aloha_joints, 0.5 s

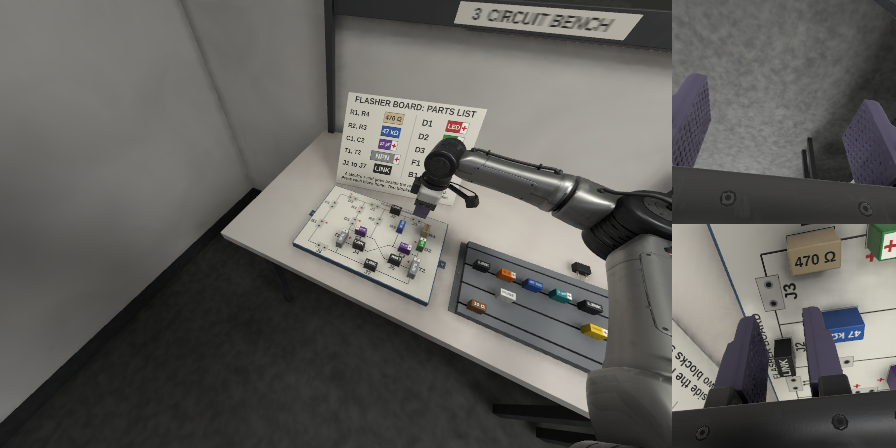R joints 88 67 -92 95 89 -86 -11, 519 -443 69, 1 0 -100, -62 78 0, 27. L joints 116 62 -101 86 101 -103 64, 526 452 264, 0 0 -100, 64 -77 0, 94. Torso joints 231. Base. Head -25 52. Camera 229 -32 554, 56 -26 -79, -42 -91 0
[2.030, 1.082, -1.755, 1.492, 1.765, -1.806, 1.109, 1.00, 1.545, 1.167, -1.612, 1.652, 1.552, -1.501, -0.184, 0.29, 0.231, 0.000, 0.000, 0.000, -0.435, 0.905]

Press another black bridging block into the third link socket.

[2.030, 1.082, -1.755, 1.492, 1.765, -1.807, 1.108, 1.00, 1.492, 1.604, -1.574, 1.973, 1.542, -1.493, -0.300, 0.36, 0.231, 0.000, 0.000, 0.000, -0.435, 0.906]
